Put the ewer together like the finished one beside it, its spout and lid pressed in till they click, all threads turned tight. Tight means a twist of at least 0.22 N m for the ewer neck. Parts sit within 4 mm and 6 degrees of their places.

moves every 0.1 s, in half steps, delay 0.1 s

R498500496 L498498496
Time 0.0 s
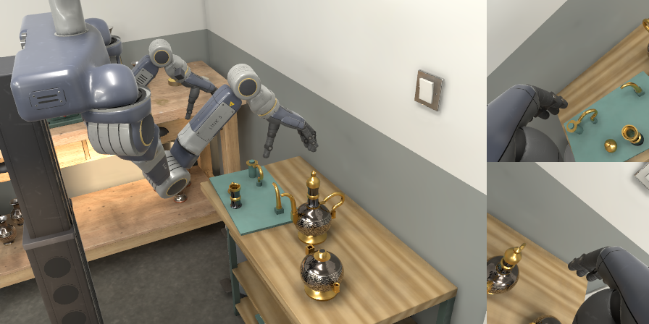C528 R523643528500600500595500532096t515488623i521606624m504606625r487607622l472604602e446646510 L467649608500600500405500468096t515512623i521394624m504394625r487393622l472396602e386650601

B503496501
B510486505
B519473509
B527463512
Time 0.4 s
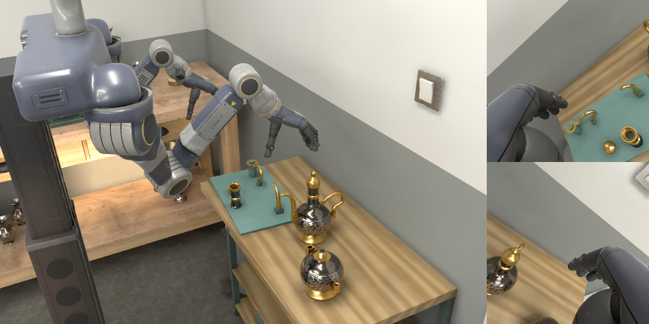C528 R526643527500600499594500533096t515488623i521606624m504606625r487607622l472604602e449646508 L468649607501600499406500467096t515512623i521394624m504394625r487393622l472396602e388650599

B531458514
R508502494 B532457514
B528462513
B521471510
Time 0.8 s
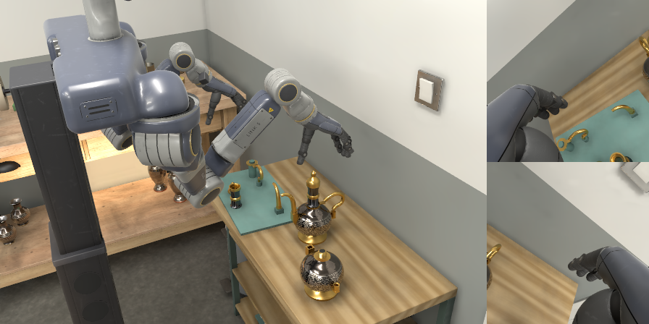C528 R546644517499600500593501536096t515488623i521606624m504606625r487607622l472604602e467646498 L485648594500600500407500463096t515512623i521394624m504394625r487393622l472396602e402650586

B511484506
hold
hold
hold
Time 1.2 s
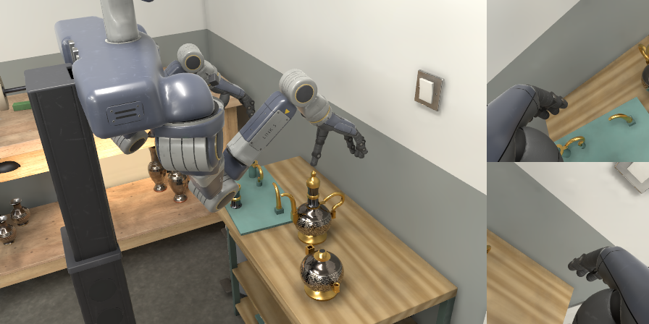C528 R551643516500600500592500538096t515488623i521606624m504606625r487607622l472604602e475646493 L489648592500600500408500462096t515512623i521394624m504394625r487393622l472396602e408651579

hold
hold
hold
hold
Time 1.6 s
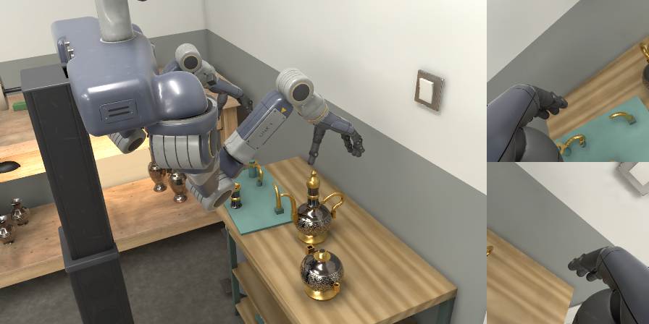C528 R550643516500600500592500538096t515488623i521606624m504606625r487607622l472604602e475646493 L488649592500600500408500462096t515512623i521394624m504394625r487393622l472396602e408650580

hold
hold
hold
hold
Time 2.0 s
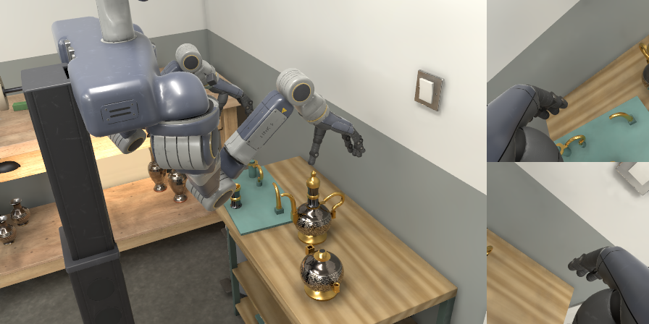C528 R550643516500600500592500538096t515488623i521606624m504606625r487607622l472604602e475646493 L488648592500600500408500462096t515512623i521394624m504394625r487393622l472396602e408650580

Ri501500500r500494501l500499500
Ri502500500m501500500r500467498l502482507
Rm502500500r502439474l505451500
Ri502500500m502500500r502446453l507438474
